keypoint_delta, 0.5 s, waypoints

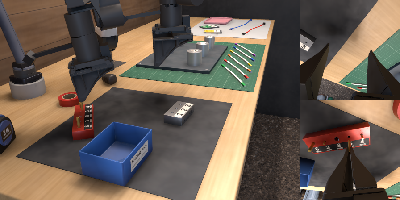R -175 276 646, 14 99 3, -19 0 98, 4. L 10 229 792, 3 100 -1, -1 2 100, 75. Camera 1190, -1 41 91, 100 3 0

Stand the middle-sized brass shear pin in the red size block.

R501505500496501504498501495 L500500500500501499500501499
